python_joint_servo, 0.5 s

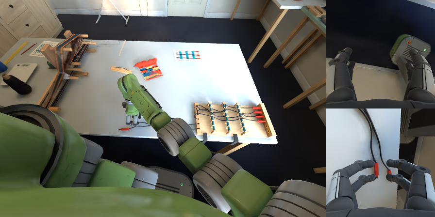R joints -52 35 29 28 144 129 1, 375 244 785, -25 -3 -97, -96 -10 25, 23, tips 18 -20 131, 18 20 130, -18 19 131, -18 -19 131. L joints 87 -42 75 82 116 153 140, 95 499 820, 0 0 -100, 37 -93 0, 126, tips 18 74 147, 18 -74 147, -18 -74 147, -18 74 147. Torso joints 639. Base. Camera 98 18 1470, 50 12 -86, 23 -97 0
right.servo_j([-0.899, 0.618, 0.512, 0.493, 2.509, 2.256, 0.011])
right.gripper.move(0.023)
right.move_thumb(0.018, -0.020, 0.131)
right.move_index(0.018, 0.020, 0.130)
right.move_middle(-0.018, 0.019, 0.131)
right.move_ring(-0.018, -0.019, 0.131)
left.servo_j([1.526, -0.740, 1.310, 1.428, 2.026, 2.662, 2.452])
left.gripper.move(0.126)
left.move_thumb(0.018, 0.074, 0.147)
left.move_index(0.018, -0.074, 0.147)
left.move_middle(-0.018, -0.074, 0.147)
left.move_ring(-0.018, 0.074, 0.147)
torso.move(0.639)
base.move(0.000, 0.000, 0.000)

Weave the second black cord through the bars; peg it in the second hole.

right.servo_j([-0.900, 0.645, 0.400, 0.512, 2.577, 2.116, 0.081])
right.move_index(0.018, 0.020, 0.131)
right.move_ring(-0.018, -0.019, 0.130)
